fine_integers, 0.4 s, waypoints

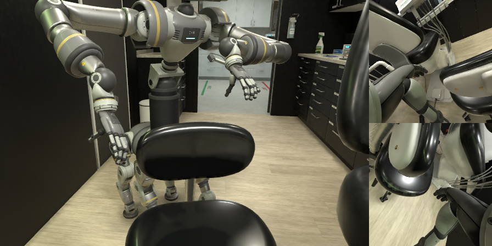R 502 -500 762, -14 -44 -89, 87 38 -32, 81, tips 13 -22 96, 18 102 97, 4 102 98, -10 102 95, -24 99 77. L 569 -43 874, 5 -14 -99, -98 18 -8, 81, tips 13 19 99, 18 -100 98, 3 -103 97, -10 -106 92, -26 -104 71. Camera 1166 -722 1062, -76 57 -30, 60 80 0
50157,-49959,76249,15386,25082,-7005,8060,1252,-2245,9612,1776,10157,9661,363,10150,9771,-1049,10240,9473,-2408,9856,7714,56881,-4329,87408,19721,-23725,2184,8060,1300,1885,9882,1776,-9990,9765,330,-10260,9738,-1031,-10619,9162,-2550,-10439,7088

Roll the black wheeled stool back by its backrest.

54529,-42976,83381,21435,22750,-3576,8060,1243,-2248,9656,1741,10146,9674,363,10162,9745,-1054,10236,9478,-2407,9845,7724,57690,2856,85122,20956,-23209,2396,8060,1365,1895,9882,1778,-9786,9909,332,-9784,10061,-1027,-10144,9472,-2452,-10226,7303
